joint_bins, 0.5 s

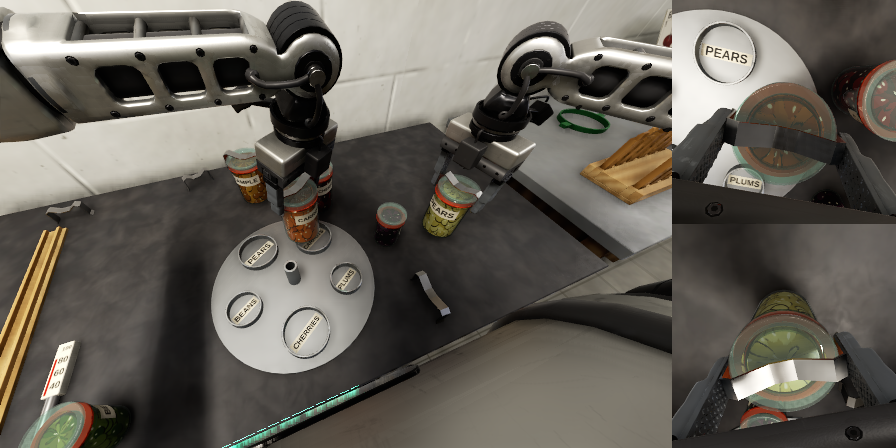R joints 99 85 -94 125 -87 93 115, 330 -349 123, 0 0 -100, -97 -25 0, 81. L joints 100 0 -92 89 -91 95 122, 406 -63 148, 18 12 -98, 56 -83 0, 81. Torso joints 407. Base. Head -20 52. Camera 112 -27 423, 58 -21 -78, -34 -94 0

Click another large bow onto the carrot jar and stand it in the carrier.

128 128 128 128 128 128 128 165 127 118 127 123 127 127 132 165 128 128 128 128 128 128
